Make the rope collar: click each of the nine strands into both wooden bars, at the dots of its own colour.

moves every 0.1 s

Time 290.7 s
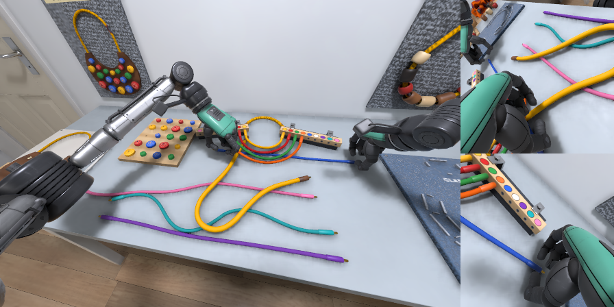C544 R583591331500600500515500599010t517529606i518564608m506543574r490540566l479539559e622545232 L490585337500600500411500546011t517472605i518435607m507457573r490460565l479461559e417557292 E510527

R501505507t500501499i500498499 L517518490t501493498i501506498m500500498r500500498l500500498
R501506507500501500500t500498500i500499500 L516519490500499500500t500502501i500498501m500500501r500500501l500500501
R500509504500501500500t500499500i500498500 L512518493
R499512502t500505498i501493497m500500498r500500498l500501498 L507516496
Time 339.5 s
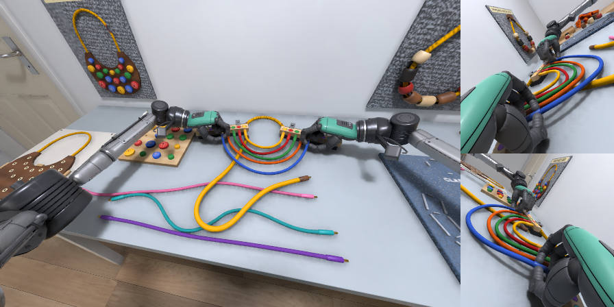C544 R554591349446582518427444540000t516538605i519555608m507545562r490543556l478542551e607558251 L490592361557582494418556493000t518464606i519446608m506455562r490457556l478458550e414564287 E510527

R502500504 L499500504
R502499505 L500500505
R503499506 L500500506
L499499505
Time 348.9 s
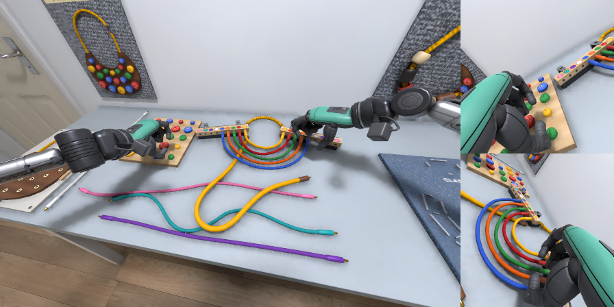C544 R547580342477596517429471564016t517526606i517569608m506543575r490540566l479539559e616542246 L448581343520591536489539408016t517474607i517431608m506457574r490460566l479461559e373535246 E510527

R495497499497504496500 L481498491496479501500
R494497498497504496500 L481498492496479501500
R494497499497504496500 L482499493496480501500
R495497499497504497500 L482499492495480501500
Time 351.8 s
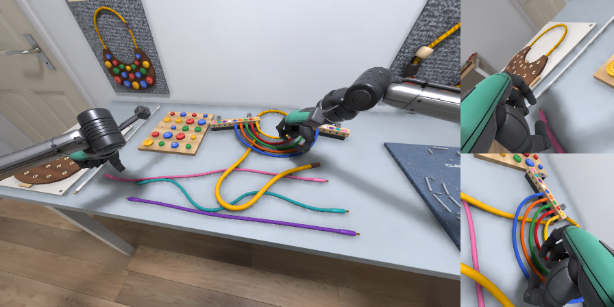C544 R539582339500600500444500583016t517526606i517569608m506543575r490540566l479539559e609533256 L411585328482598509587521456016t517474607i517431608m506457574r490460566l479461559e378543257 E510527

B463526500
B472519500
B484511500
hold
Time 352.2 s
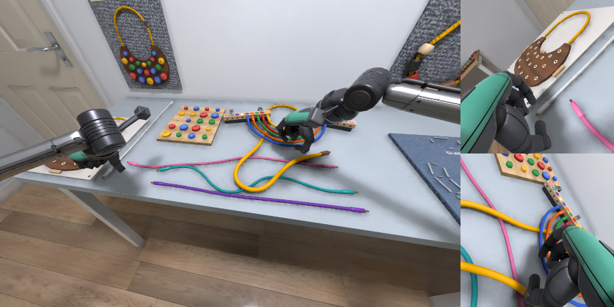C544 R539582339501600500444500583016t517526606i517569608m506543575r490540566l479539559e610533257 L411585328482598510587521456016t517474607i517431608m506457574r490460566l479461559e378543257 E510527

hold
hold
hold
hold
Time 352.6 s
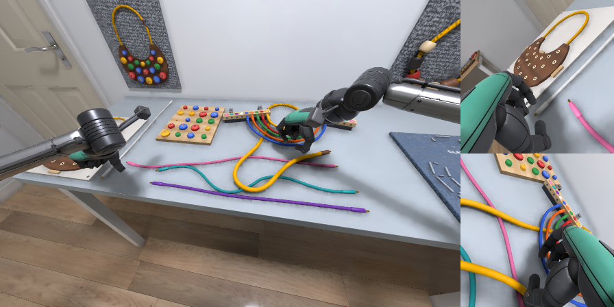C544 R539582339500600500444500583016t517526606i517569608m506543575r490540566l479539559e609533256 L411585328481598509587521456016t517474607i517431608m506457574r490460566l479461559e377543256 E510527

hold
hold
hold
R501500503 L501499503
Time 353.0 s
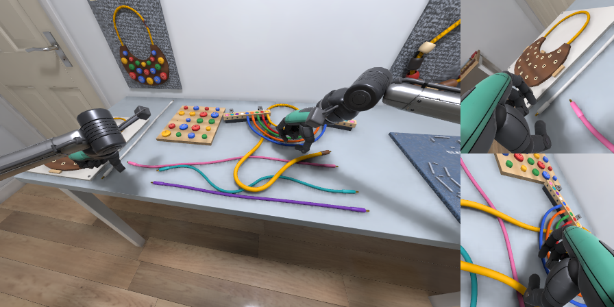C544 R539582339500600500444500583016t517526606i517569608m506543575r490540566l479539559e609533256 L411585328482598509587521456016t517474607i517431608m506457574r490460566l479461559e377543257 E510527

R501499507 L502499507
R503499515 L503499515
R504500522 L504500522
R505500525 L506500525
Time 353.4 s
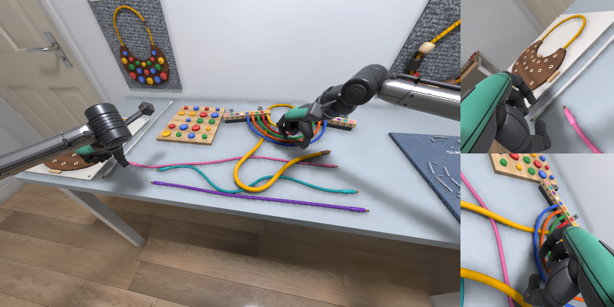C544 R540582345500600500444500583016t517526606i517569608m506543575r490540566l479539559e606533259 L412585334482598509587521456016t517474607i517431608m506457574r490460566l479461559e380546261 E510527

R505500524 L506500524
R505499518 L504499518
R503499512 L502499512
hold
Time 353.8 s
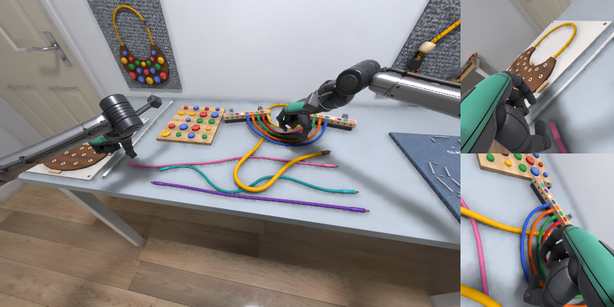C544 R541582352500600500443500582016t517526606i517569608m506543575r490540566l479539559e602534263 L414585341481598509587521456016t517474607i517431608m506457574r490460566l479461559e384549266 E510527

hold
R500500500 L501500500
hold
hold
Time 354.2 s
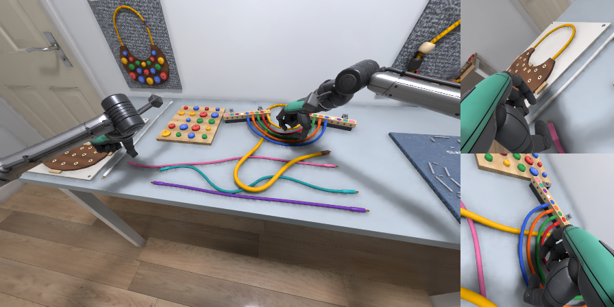C544 R542582353500600500444500583016t517526606i517569608m506543575r490540566l479539559e602534263 L414585342481598509587521456016t517474607i517431608m506457574r490460566l479461559e384549267 E510527

B496500500
B484501500
B470501500
B463502500
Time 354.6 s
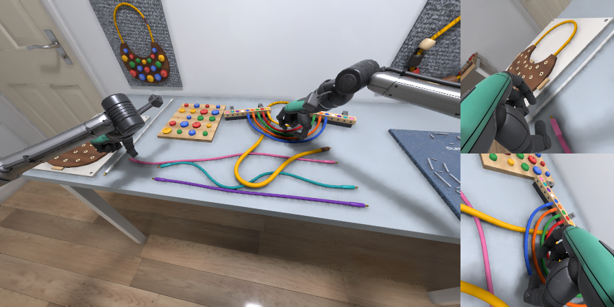C545 R541583352500600499444501583016t517526606i517569608m506543575r490540566l479539559e602534262 L414585341481598509587521456016t517474607i517431608m506457574r490460566l479461559e384549265 E510527

B469501500
hold
hold
hold
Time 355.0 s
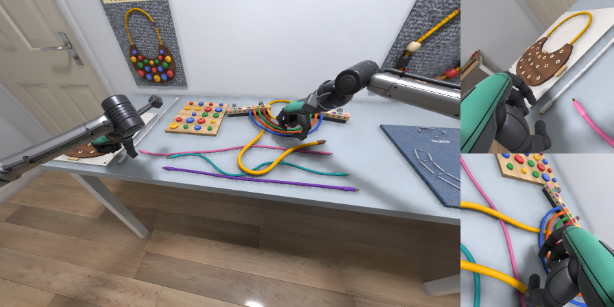C544 R542582353500600501444500583016t517526606i517569608m506543575r490540566l479539559e602535264 L414585342481598510587521456016t517474607i517431608m506457574r490460566l479461559e384550268 E510527

hold
hold
hold
hold
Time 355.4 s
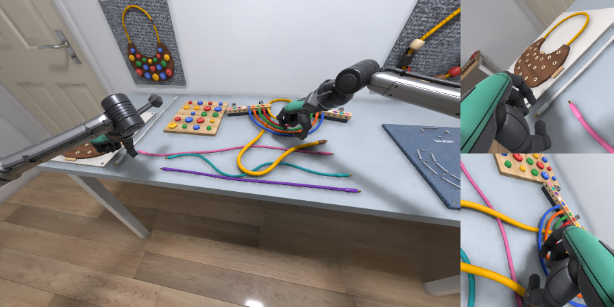C544 R542582353500600500444500583016t517526606i517569608m506543575r490540566l479539559e602534264 L414584342481598510587521456016t517474607i517431608m506457574r490460566l479461559e384550267 E510527

L500501501
hold
hold
R500499499 L499500499t500499500i500501500
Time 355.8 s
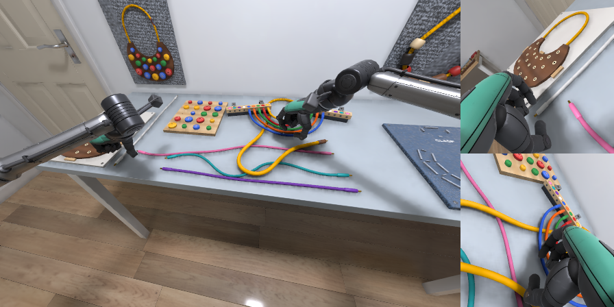C544 R542582353500600500444500583016t517526606i517569608m506543575r490540566l479539559e602534263 L414585342481598509587521456016t517474607i517431608m506457574r490460566l479461559e384549267 E510527

L494504502t500498500
L487509504t500496498i501504498r500500499
L480512506500501500500t500498500i500502500r499500500
L476515506t500499499i500502499
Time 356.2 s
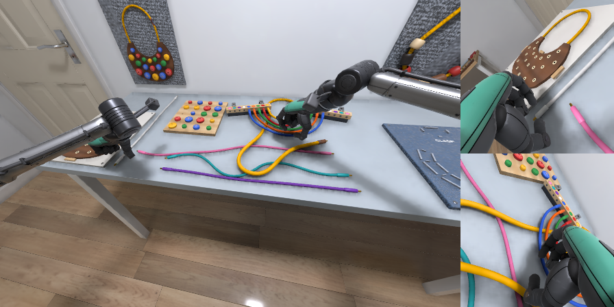C544 R542583353500600500444500583016t517526606i517569608m506543575r490540566l479539559e602534263 L410588343481598509587521455011t517471606i518434607m506457574r490460566l479461559e382549264 E510527

L478516506t501494498i501506498m500500498r500500498l500500498
L482516505t500498500i500502500m500500501r501500500l500501500
L490515503t500497499i500504499m500500499r500500499l500500499
L496514500t500502502i500499502m500500501r500500501l500500501
